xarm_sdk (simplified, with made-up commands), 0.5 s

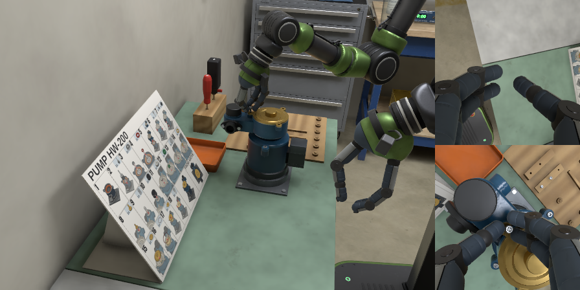R 571 -33 218, 5 -29 -96, -73 -66 16, 4, tips 0 -12 146, 12 8 146, -12 10 146. L 399 457 293, 34 25 -91, 87 -45 20, 13, tips 0 15 145, 12 -14 147, -12 -15 147. Base. Camera 590 1042 740, 5 -85 -52, -100 -7 2
right.set_servo_cartesian([571.3, -33.0, 217.7, 170.3, -14.3, -45.4])
right.set_gripper_position(27)
right.move_thumb(0.0, -12.0, 145.8)
right.move_index(11.5, 8.3, 145.9)
right.move_middle(-11.5, 10.0, 146.3)
left.set_servo_cartesian([399.4, 457.3, 292.8, 167.6, -21.9, 67.3])
left.set_gripper_position(86)
left.move_thumb(0.0, 15.3, 145.2)
left.move_index(11.5, -14.0, 146.8)
left.move_middle(-11.5, -15.1, 147.0)
base.move(0.0, 0.0, 0.0)

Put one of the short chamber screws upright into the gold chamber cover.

right.set_servo_cartesian([570.9, -32.9, 219.0, 170.4, -14.3, -45.4])
right.set_gripper_position(83)
right.move_thumb(0.0, -15.9, 145.8)
right.move_index(11.5, 14.3, 146.9)
right.move_middle(-11.5, 13.5, 146.4)
left.set_servo_cartesian([399.4, 457.4, 292.8, 167.7, -21.9, 67.3])
left.set_gripper_position(83)
left.move_thumb(0.0, 14.6, 144.4)
left.move_index(11.5, -14.2, 146.9)
left.move_middle(-11.5, -15.5, 146.9)
base.move(0.0, 0.1, 0.0)
